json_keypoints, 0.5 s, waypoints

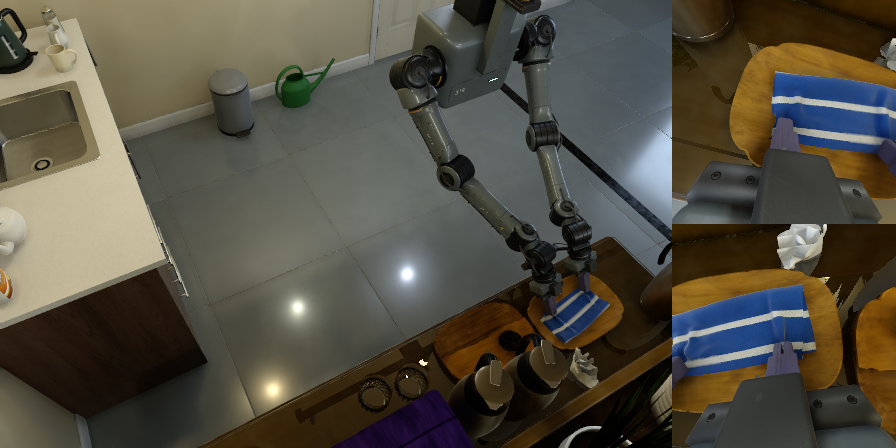R 740 -81 876, 59 6 -81, 11 -99 0, 2. L 728 78 878, 58 6 -81, 11 -99 0, 0. Base. Camera 1019 -1033 2276, -52 29 -81, 46 89 2
{"right": {"points": [669.4, -88.1, 973.3, 738.7, -69.8, 876.5, 741.1, -91.5, 876.5]}, "left": {"points": [657.9, 70.2, 975.2, 729.1, 67.8, 878.1, 726.9, 87.7, 878.1]}, "base": [0.0, 0.0, 0.000]}

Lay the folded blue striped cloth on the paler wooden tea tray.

{"right": {"points": [668.3, -98.0, 975.8, 736.6, -67.8, 878.8, 740.9, -115.4, 878.9]}, "left": {"points": [656.3, 69.8, 977.0, 727.1, 67.5, 879.6, 724.9, 87.3, 879.6]}, "base": [0.0, -0.1, 0.000]}
